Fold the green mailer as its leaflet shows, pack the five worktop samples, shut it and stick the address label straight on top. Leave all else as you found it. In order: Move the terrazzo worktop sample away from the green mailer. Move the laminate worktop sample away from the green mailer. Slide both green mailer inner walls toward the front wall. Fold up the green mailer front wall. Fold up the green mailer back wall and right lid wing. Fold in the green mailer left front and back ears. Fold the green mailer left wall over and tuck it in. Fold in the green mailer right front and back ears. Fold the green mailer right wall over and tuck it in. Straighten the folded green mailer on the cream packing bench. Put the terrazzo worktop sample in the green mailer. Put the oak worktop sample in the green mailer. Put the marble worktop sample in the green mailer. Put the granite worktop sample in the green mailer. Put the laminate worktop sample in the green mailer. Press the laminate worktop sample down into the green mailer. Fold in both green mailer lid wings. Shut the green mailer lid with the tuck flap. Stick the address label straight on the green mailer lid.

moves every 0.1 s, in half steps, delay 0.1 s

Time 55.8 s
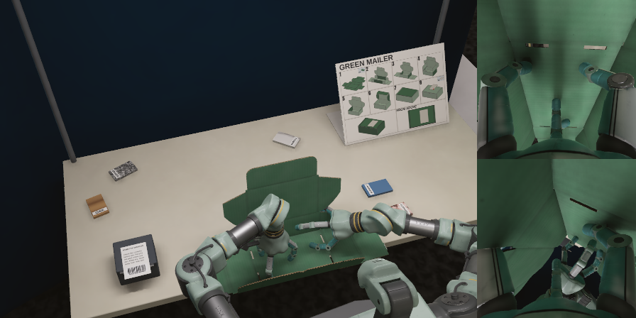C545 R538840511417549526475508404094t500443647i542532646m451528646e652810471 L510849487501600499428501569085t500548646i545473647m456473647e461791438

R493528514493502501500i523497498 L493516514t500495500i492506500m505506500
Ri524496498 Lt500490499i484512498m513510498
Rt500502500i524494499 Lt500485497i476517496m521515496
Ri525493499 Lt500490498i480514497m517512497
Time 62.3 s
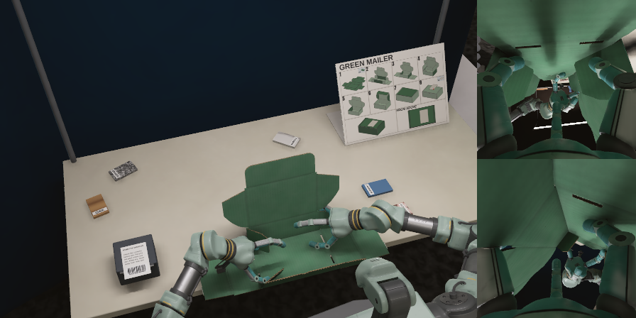C545 R537839511416549524475505403095t500444646i547527646m451528646e652810471 L509841488571564528443530576110t500563647i555469647m445469647e440819408

Li499498500
L501498503
Rt500501501i544512487 L500498500
Lt500501500i501498500
hold
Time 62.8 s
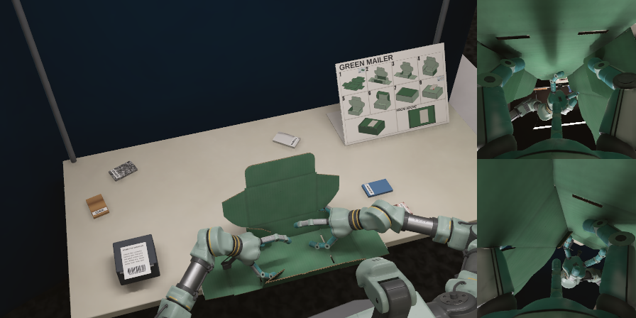C545 R537839511416549524475505403095t500443647i547527646m451528646e652810471 L510841489571564528443530576109t500562647i554469647m445469647e441819410

Lt500502500
Li501498500
Ri544512486 Li502498500
Rt500502500 L499500502t500502500
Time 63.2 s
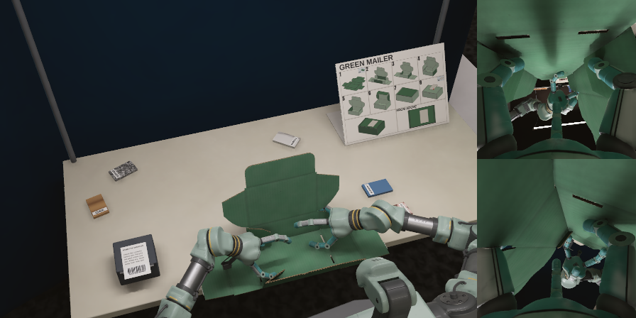C545 R537839511416549524475505403096t500443647i547527646m451528646e652810471 L510841489571564528443530576110t500563647i554468647m445469647e441819410

L501500503i502499500
L501500503
Ri544512487
hold
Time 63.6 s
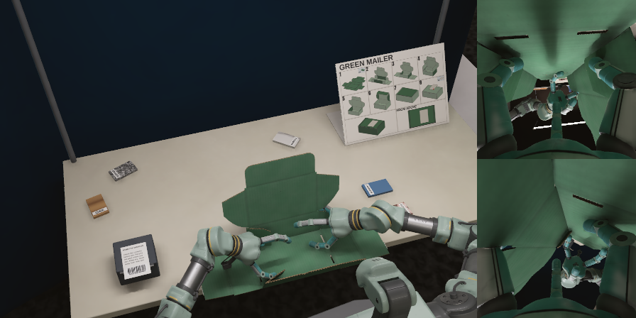C545 R537839511416549525474505403095t500443647i547527646m451528646e652811471 L510841489571564528443530576111t500563647i555467647m445469647e441819410

Rt500502500
Li501500499
Ri543512488
Li501501499
Rt500501500 L496500498
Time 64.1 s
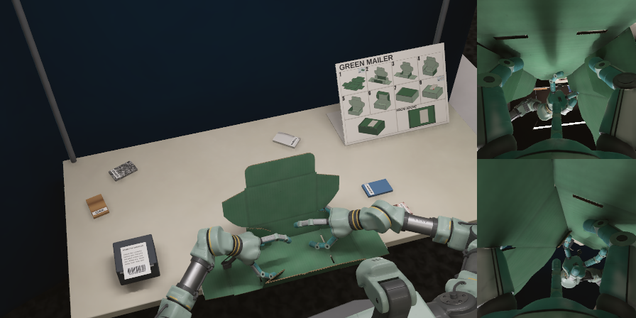C545 R537839511416549525475505403095t500444647i547527646m451528646e652811471 L510841489571564528443530576111t500564647i555468646m445469647e441819410

Ri543511488 L474500490
L444500478
L412496467i501499500
L393494456
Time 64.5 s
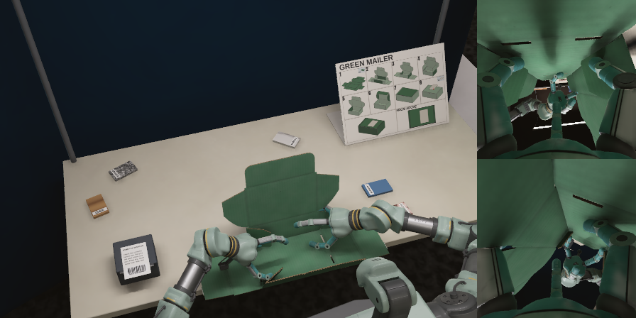C545 R537839511416549524475505403095t500444647i547527646m451528646e652811471 L505841487571564529442530576111t500564647i555469646m445469647e437818405

Ri542511488 L385482448
L388470442502502501500t500499500i499500501
Ri542511489 L401462442512508508500
Rt500501500 L417466445523514517500
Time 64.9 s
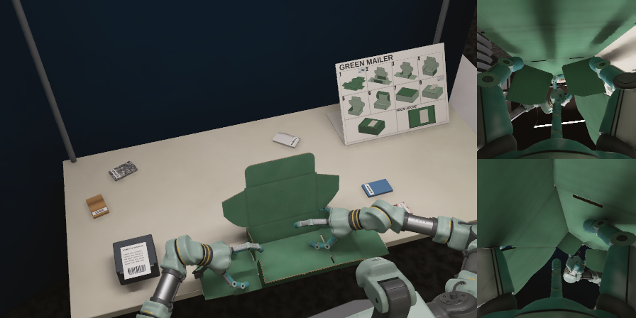C545 R537839511416549525475505403095t500444646i547527646m451528646e652810471 L485838479571564529443529577112t500564647i556468646m445469647e428812393

L442478455537522529500
L463492467546530537500
L476500475553534543500
Ri541511489 L481502480552536545500
